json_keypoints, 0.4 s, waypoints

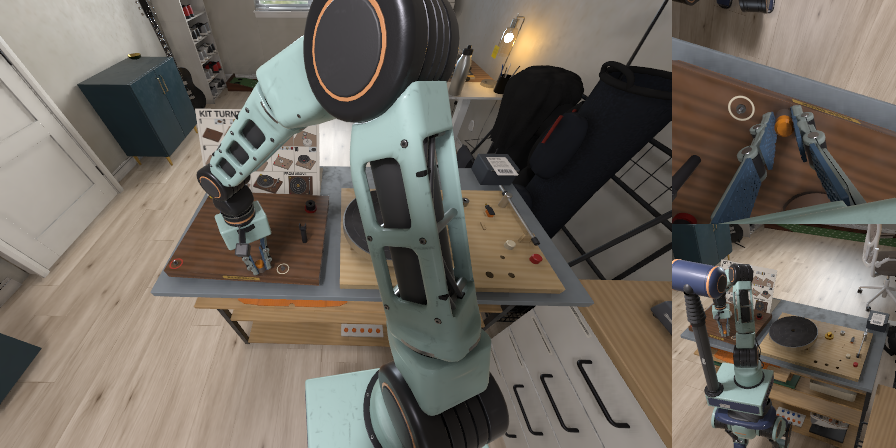R 387 271 80, -1 0 -100, -38 93 0, 21. Base. Camera -2 124 641, 66 -9 -74, -14 -99 0
{"arm": {"points": [387.5, 271.5, 200.3, 394.6, 252.3, 80.3, 379.2, 290.0, 80.3]}, "base": [0.0, 0.0, 0.000]}

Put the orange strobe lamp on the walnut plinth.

{"arm": {"points": [387.5, 271.5, 197.1, 392.7, 257.0, 77.1, 381.1, 285.4, 77.1]}}
